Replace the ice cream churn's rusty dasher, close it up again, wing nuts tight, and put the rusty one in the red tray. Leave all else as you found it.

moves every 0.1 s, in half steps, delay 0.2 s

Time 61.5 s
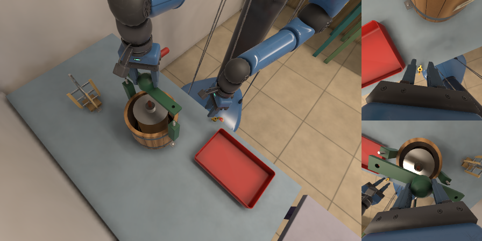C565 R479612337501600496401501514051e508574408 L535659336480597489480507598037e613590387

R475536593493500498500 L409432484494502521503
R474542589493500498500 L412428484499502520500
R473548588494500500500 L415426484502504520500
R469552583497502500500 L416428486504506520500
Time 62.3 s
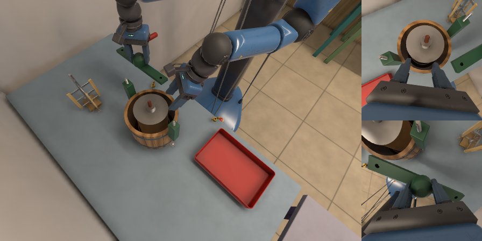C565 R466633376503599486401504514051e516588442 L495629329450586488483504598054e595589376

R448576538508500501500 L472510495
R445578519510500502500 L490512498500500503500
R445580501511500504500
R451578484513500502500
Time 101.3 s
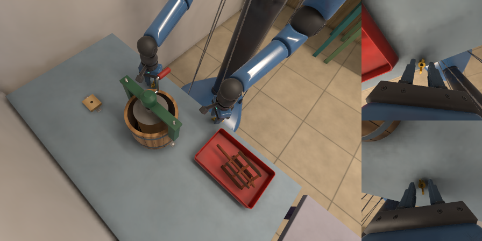C565 R475681383500600500403500524033e518588442 L549682338500600500480500598033e607590383

hold
hold
hold
hold
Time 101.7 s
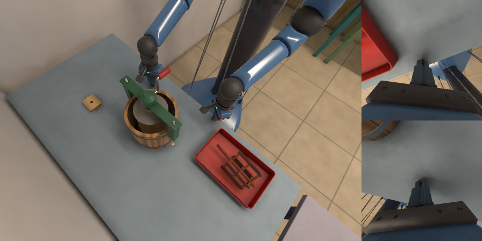C565 R475682384500600500403500524005e518588442 L550682338500600500480500598004e607590383

hold
R500486500 L500486500
R498470501500498500500 L499468498
R493450504500490500500 L493442498500500503500
R487432506498480501500 L483420499500500506500
R475416508498472501500 L469408492498500507500
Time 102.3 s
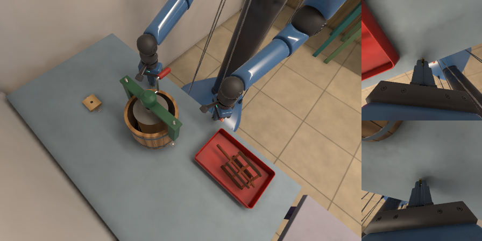C565 R475678384500600499403500523004e518589443 L549678338500600500480500598004e608590384

R461408507500466503500 L458406486497500508500
R455406497500464503500 L447410480497500508500
R456408483500464503500 L442414474498500507500
R461410468500466503500 L438416466
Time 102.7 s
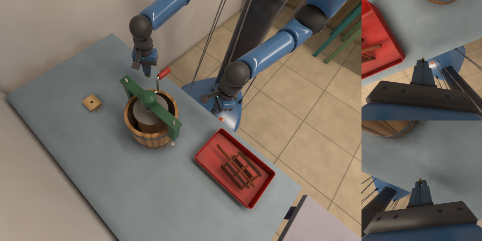C565 R469661385498600498400498504004e520589447 L543659337495600498480501598004e610590385

R468410454500466503500 L439418463500500503500
R478414445501466502500 L439422461501500502500
R484418439502466499500 L439426458502500499500
R490422431502468499500 L438428453500500497500
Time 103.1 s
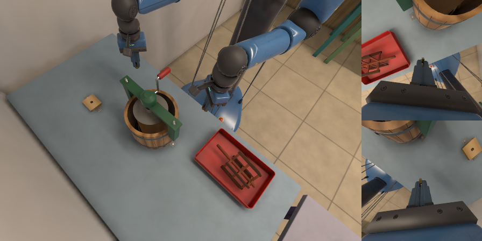C565 R461641379497600497403496477004e515588441 L530641330491600497480501598004e600590378

R494426426502468499500 L437430452502500496500
R501432422503468497500 L434436449502500493500
R505442421503468497500 L434442446502500493500
R506462428502468499500 L441456448502500493500
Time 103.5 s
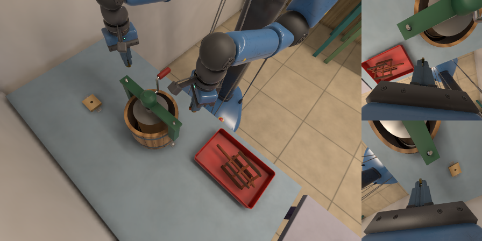C565 R458623364498600497412497453004e506583428 L516625320493600498480500598004e584586366

R507484444502470499500 L451474453501500492500
R506506468500478500500 L469498471500500494500
R504516489499488498500 L488514489
R501512502 L499514498500500500500
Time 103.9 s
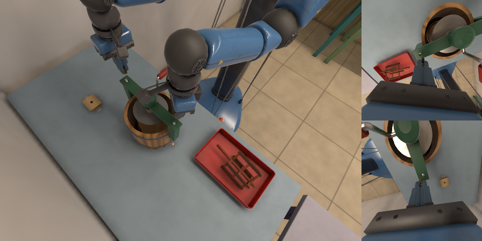C565 R459615349500600500425500433004e501576414 L503615309499600500480500598004e567576354

R500502503498500501500
R501500502
hold
hold
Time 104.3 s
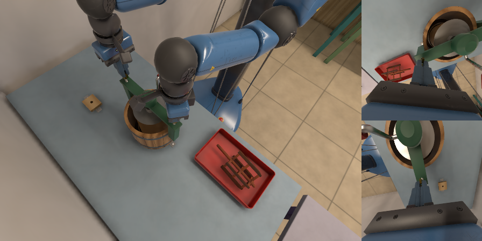C565 R459617347500600499429499429004e501575414 L501618307500600500480500598004e565575353

hold
hold
hold
R500504500502500499500 L501502504
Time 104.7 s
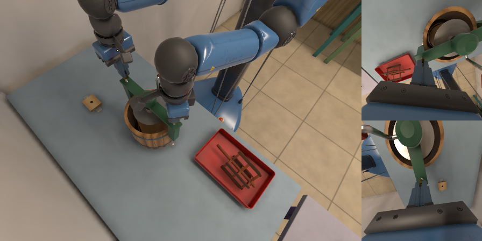C565 R460617347500600499429499430004e501575414 L501618307500600500480500598004e565575353

R499508498 L501506504
R499512498 L501510502
R500512500 L500514500
R500512500 L500514500
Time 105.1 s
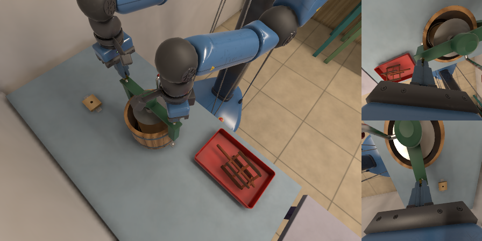C565 R459619347500600500429500430004e501575414 L501618308500600500480500598004e565575353

R500512500 L501512502
R501508502 L501508502
R501504502500506500500 L501504502500506500500
R498502501500538500500 L501502502500538500500
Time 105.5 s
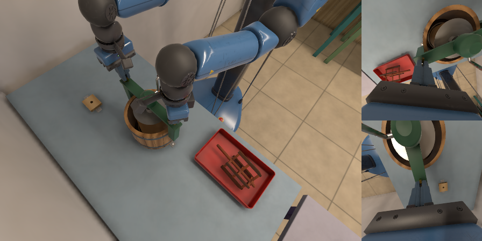C565 R459622347500600500429500430004e501575414 L501621307500600500480500598004e566575353

R498502501500574500500 L503500503500572500500
R498502501500590500500 L503500503502588499500
R500502503500594500500 L503500503502592499500
R501500502500594500500 L503500503502594499500
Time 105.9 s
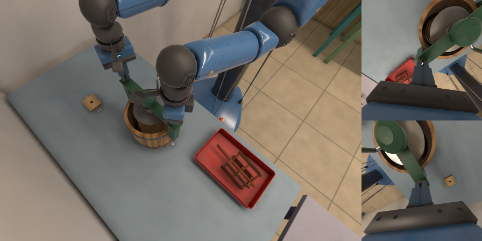C565 R459622347500600499408500460004e501575414 L501622307500600500516500599004e566575353

R501500502502586499500 L503500503502588499500
R501500502502554499500 L503500503500554500500
L503500503500520500500
hold
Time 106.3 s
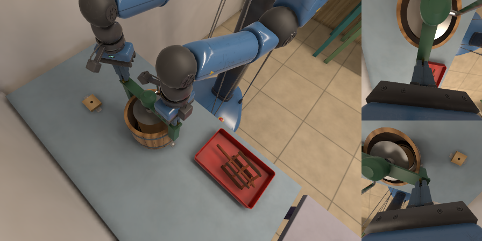C565 R459622347501600499403501523004e501575414 L501622307500600500572500570004e566575353

hold
R501500502500500500514 L501500504502500499514
hold
hold
hold
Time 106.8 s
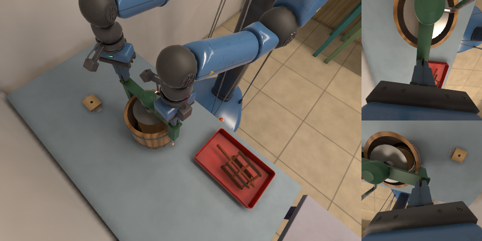C565 R459622347500600499404501526004e501575414 L501622307500600500574500567004e566575353

hold
R500500500
R500498500 L502496499
R500486500 L500486497
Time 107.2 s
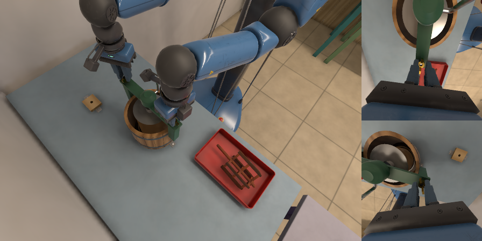C565 R459622347500600499404501526018e501575414 L501622308500600500574500567018e566575353

R498474501501500502482 L499476498500500500482
R498472501 L500474500
R497478500 L500478500
R487488503 L489486491
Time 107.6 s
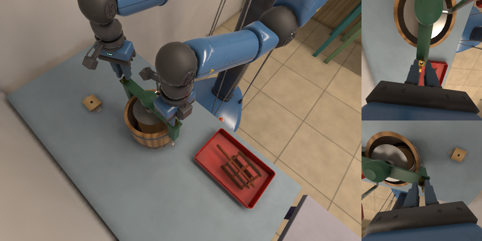C565 R459619347500600500404500526018e501575414 L501619307500600500574500567018e565575353

R476496505 L480496483
R471504507 L479504482
R474508507 L481508482
R486506505 L488506489
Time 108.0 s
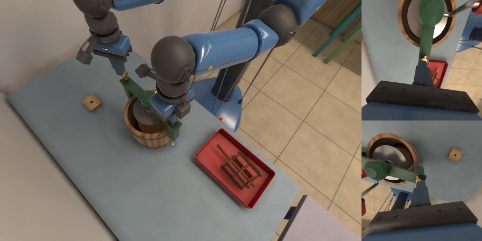C565 R457616348500600500404500526000e499574413 L499616306500600500574500567000e563573351

hold
hold
hold
hold
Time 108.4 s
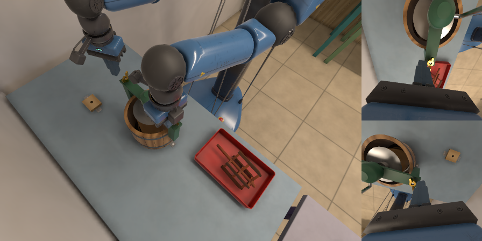C565 R453618348500600500404500526000e498574413 L496618303500600501574499567000e560571349

R500516500 L500516500
R500528500 L498528504500502500500
R500520500 L492520521500516500500
R503506503500498500500 L487506540498530501500
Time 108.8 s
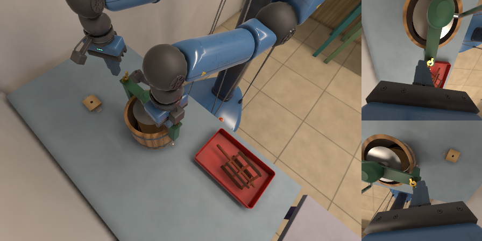C565 R453619349500600500404500526000e498574413 L497619303500600500574500567000e561571349

R513500521500484500500 L505500554498538501500
R526498536500468500500 L532498555500538500500
R545498527500462500500 L553498528500538500500
R559498504500462500500 L565500496502538499500
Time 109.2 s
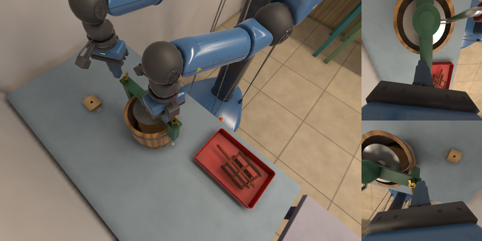C565 R454622350500600500402500521000e499575415 L496622311500600500586500551000e563574354

R555500468500462500500 L551500458502538499500
R532500437500462500500 L526502432500538500500
R496500429502462499500 L488502431500538500500
R461500441500462497500 L454502447502538499500
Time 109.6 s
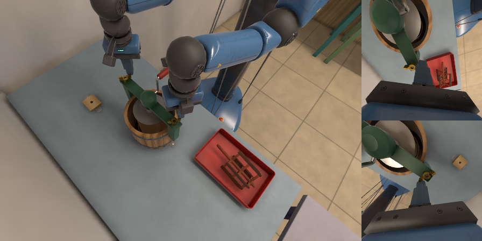C565 R464622351500600500400500492000e505579418 L507621311500600500597500524000e570579356

R439500479499462498500 L436500484499538498500
R434500518497462500500 L436498524497538500500
R452500555498462501500 L461498558498536501500
R481498572498462501500 L494496575498532501500
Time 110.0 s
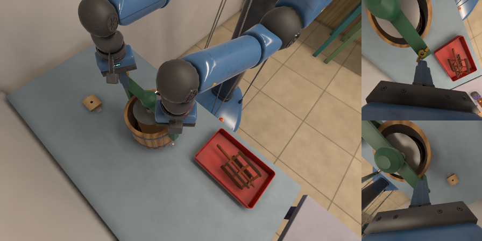C565 R459622340501600501407501464000e499571408 L500622300500600501600500495000e563572349

R521498564500462500500 L533496564500520500500
R554498540500462500500 L560498538
R568500502501462502500 L565500496
R565500465501462502500 L555502460
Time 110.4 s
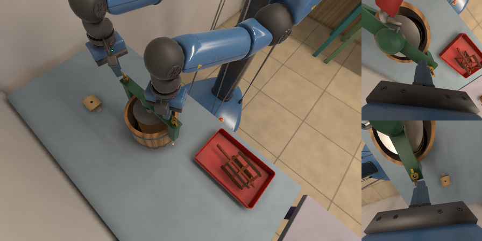C565 R454622352500600500421500439000e500576416 L497622313500600500596499472000e564576356

R535500440502462499500 L523502435
R499500432502462499500 L486502430
R461500449500462500500 L454502447
R436502476499462498500 L435502480
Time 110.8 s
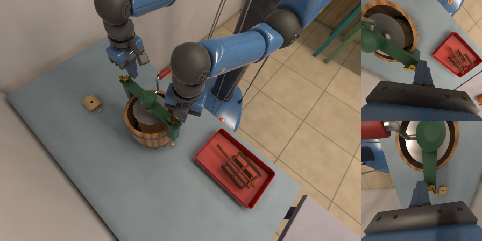C565 R466622347500600500442500418000e505577415 L508622308500600500596500472000e570578355

R431502515499462498500 L440498523
R444498549498462501500 L459496557498500501500
R484498564498462501500 L495498571
R521498564500462500500 L530498567
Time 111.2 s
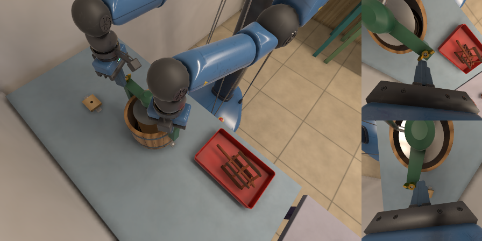C565 R455622341500600501469501405000e498571409 L497622302501600501596499472000e561571349

R555498542500462500500 L558498539
R575498509500462500500 L568498502
R564500470503462500500 L554502461
R536500444503464500500 L527502434
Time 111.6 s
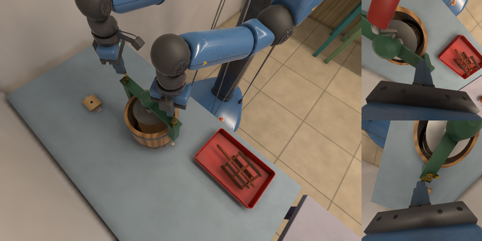C565 R457622353500600499497499400000e502578418 L500622315500600499596500472000e567577357

R496500435500470500500 L486502430
R460502442499478498500 L456502443
R435502474499488498500 L438500480
R429500509 L436498519
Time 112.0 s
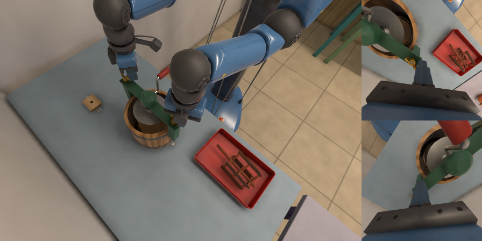C565 R465622344499600500524501403000e504576413 L507622304500600500596500472000e568576352

R450500544 L460498554
R482498564 L492498573
R521498564 L530498567
R556498546 L557498543
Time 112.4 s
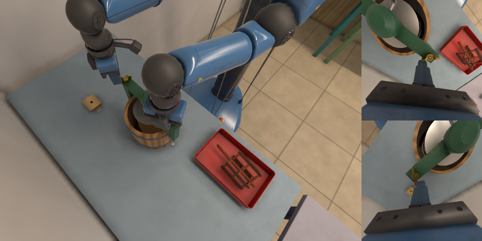C565 R453623344501600500529500404000e497572410 L495623305501600500596500472000e561571351

R572498512 L565500501
R567500476 L558502466
R535500446 L525502441
R500502433 L490502431
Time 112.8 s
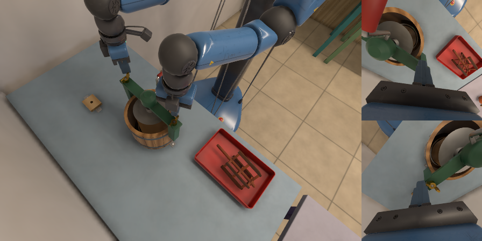C565 R461622354500600499528499404000e504579419 L504622314500600499596500472000e569579358

R462502445 L472500447
R438500469 L469498471
R444498496 L486492493
R462498515 L503484503
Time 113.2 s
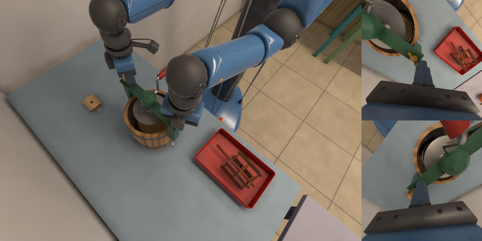C565 R463623342500600500529500404000e502574411 L505623302500600500596500472000e567575351

R483498515 L508488506
L507494505
R501498502
hold
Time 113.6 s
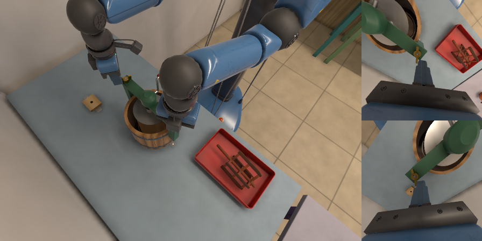C565 R454623342500600500529500404000e497571409 L504621301500600500596500472000e566574350

hold
hold
L498498501
L498498501
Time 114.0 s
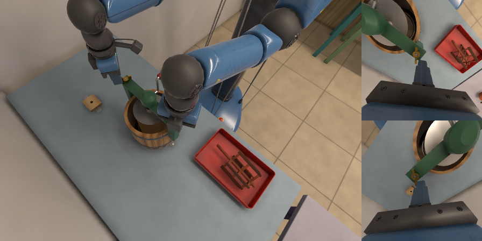C565 R454623342500600500529500404000e497571409 L504621301500600500596500472000e566574350

hold
hold
R506492498 L501488504500500500520
R510484494500500500520 L501476510500500500538
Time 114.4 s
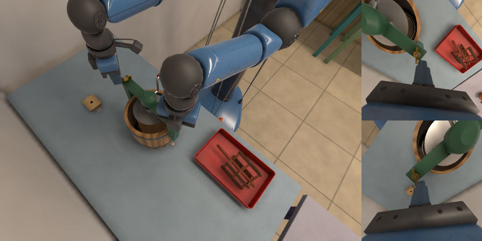C565 R454623342500600500529500404000e497571409 L504621301500600500596500472000e566574350

R512476495 L494480521
R511474504500500500538 L488492526
R512482516 L487498525
R513492524 L490498519
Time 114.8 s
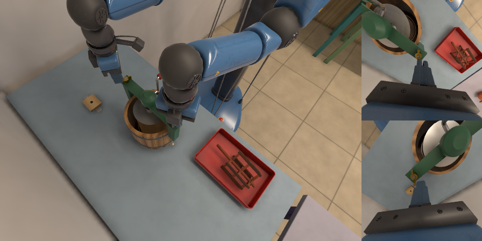C565 R456619341500600500529500404000e498571409 L503617304500600500596500472010e565574351

R514498525 L494500511
R511500519 L498500504
R508500512
hold
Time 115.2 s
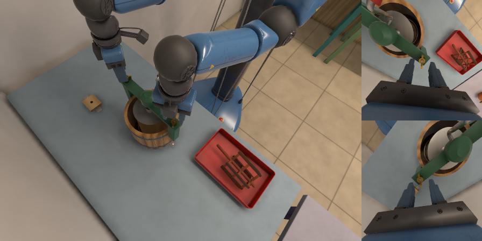C565 R459617346500600500529500404038e500574412 L501617308500600500596500472038e565575353

hold
hold
hold
hold
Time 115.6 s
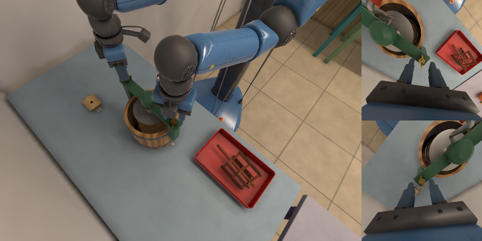C565 R459617347500600500529500404038e501575413 L501617308500600500596500472038e565575353

R500508500500504500500 L500500500500496500500
R499518498501506502500 L502504499500492500500
R500526500 L502512499500486500500
R502524499500502500500 L502518499500484500500
R500516500 L500522500498488501500
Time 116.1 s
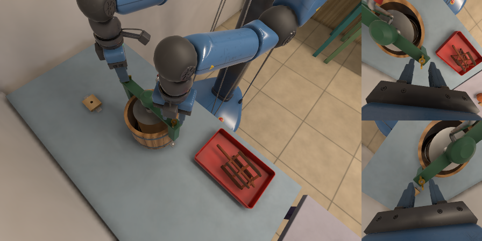C565 R459619347500600500526500404038e501575413 L501617308500600500597500475038e565575353

L501522502
L501514502
hold
hold
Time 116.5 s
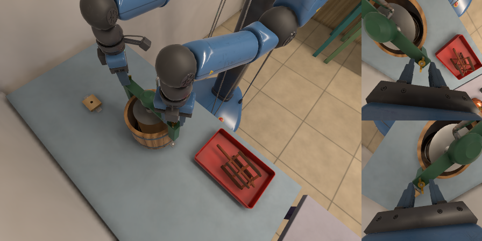C565 R459623347500600500525500403038e501575414 L501622307500600500599500483038e566575354

R500500500500500500462 L500498500500500500462
hold
L500500500
hold
hold
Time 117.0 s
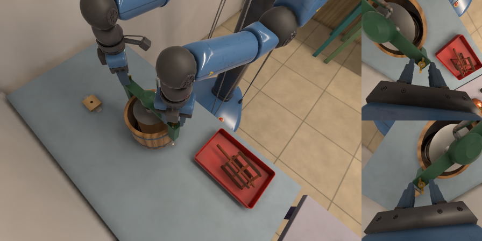C565 R459623347500600500525500403032e501575414 L501623307500600500599500483036e566576354

hold
R503498500500506500500 L500498500500508500500
R503498500500538500500 L500498500500544500500
R503498500500574500500 L500498500500580500500
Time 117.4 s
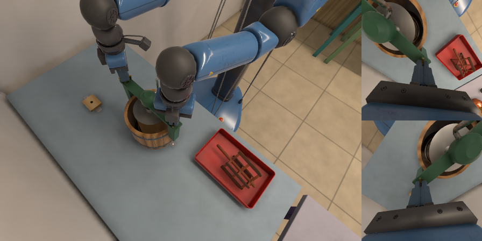C565 R459623347500600500525500403004e501575414 L501623307500600500599500483004e566576354

R502498499500590500500 L500498500500596500500
R502498499500594500500 L500498500500600500500
R502498499498594501500 L500498500500600500500
R502498499498592501500 L500498500500602500500
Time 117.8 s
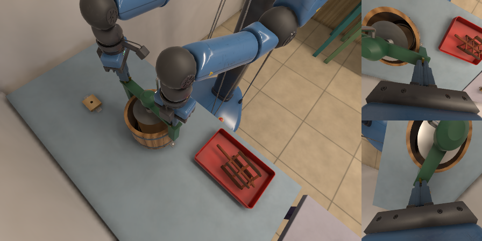C565 R459623347500600501480501402004e501575414 L501623307500600500578500438004e566576354

R502498499500592500500 L500498500500602500500
R502498499500594500500 L500498500500600500500
R500498497500594500500 L500498500500600500500
R500498497498588501500 L500498500500594500500
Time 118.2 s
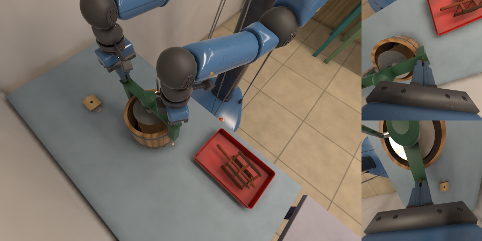C565 R459623347500600500422500438004e501575414 L501623307500600500513500401004e566576353

R500498497500558503500 L500498500500560500500
L501498502500526500500
hold
R500498497500506500500
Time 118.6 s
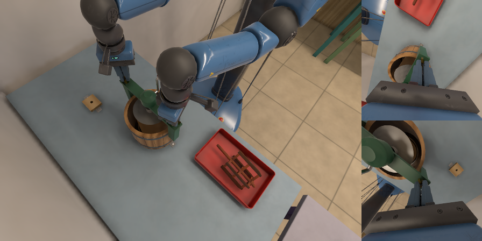C565 R459623347500600501401500489008e501575414 L501623307500600500455500411008e566575353

hold
hold
R500498497498504501525 L500498500500504500526
hold
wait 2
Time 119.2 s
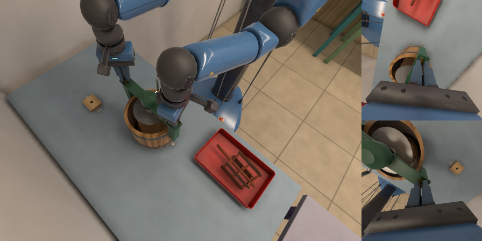C565 R459623347500600501400500491009e501575414 L501623307500600500453500412008e566576353

hold
L501500502
R500492503 L501492502
R500480503 L501480502
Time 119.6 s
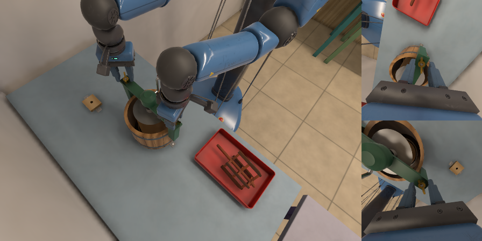C565 R459623346499600500400499492034e501575414 L501623307499600500452500412034e566575353

R502464506496500501500 L504466502497500503500
R503452513490500506500 L513454502492500509500
R508448530482500513512 L529450509486500518514
R514452549476500518500 L551456516480500523500
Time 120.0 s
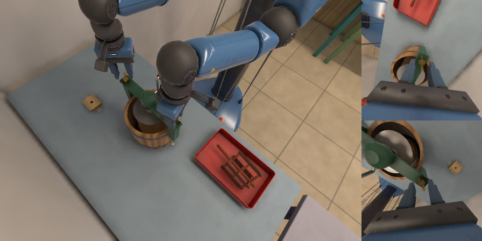C565 R459619347499600499400499493034e502576414 L501619307499600499452498413034e566576354

R518458566473500521525 L568460523477500525526
R521460575470500521500 L573458526476500527500
R519458574470500521511 L572454525476500527500
R514454568473500521500 L567450521477500525500
